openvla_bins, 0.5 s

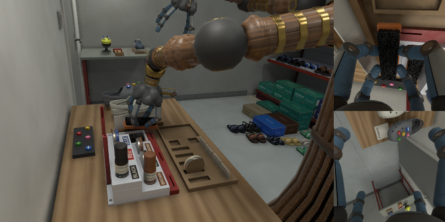R 30 -397 1191, -40 76 51, -67 -62 41, 195, tips 0 -110 179, 109 0 179, 0 109 179, -109 0 179. L -111 39 1024, -28 83 49, 83 46 -31, 51, tips 0 35 177, 36 -3 178, 4 -35 178, -32 3 177. Camera 531, 3 -91 -40

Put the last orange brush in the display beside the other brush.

128 128 128 128 128 128 255 128 128 128 128 128 128 128 128 128 128 128 128 83 145 117 100 136 105 47 129 128 128 128 129 127 126 128 127 128 128 128
